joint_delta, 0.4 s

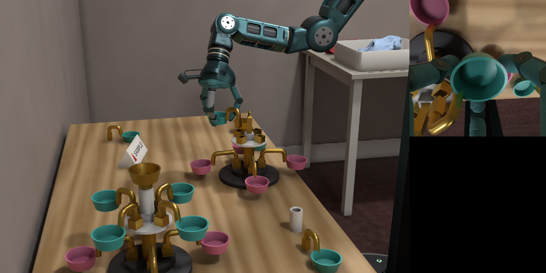R joints 1 29 74 31 -85 122, 567 41 152, -4 -5 -100, -51 -86 6, 47, tips 0 -32 151, 29 17 151, -26 15 151. Torso joints 786. Base. Camera 814 1415 598, -14 -93 -34, -99 16 -2

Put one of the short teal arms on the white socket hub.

R498500486498510491486t500514495i482488493m517490493 B500500500
